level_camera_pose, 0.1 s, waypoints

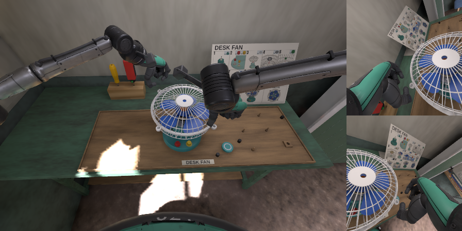R 136 365 294, 0 100 0, 68 0 73, 15, tips 18 26 107, 17 68 108, 6 43 74, -10 40 66, -22 39 59. L -57 369 472, 1 100 0, -70 1 -72, 14, tips 18 -26 107, 17 -68 108, 6 -43 74, -10 -40 66, -21 -39 59. Base. Head 0 49. Camera 1427, 0 77 64, 100 0 0
R534591323500600500568500573015t500500500i500500500m500500500r500500500l500500500 L486592368501600500430501428014t500500500i500500500m500500500r500500500l500500500 B500500500 E500500

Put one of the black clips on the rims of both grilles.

R534591324500600500569500573015t499500500i500500501r500499500l500500499 L486592368501600500431500427014m500500499l501500499 E501497
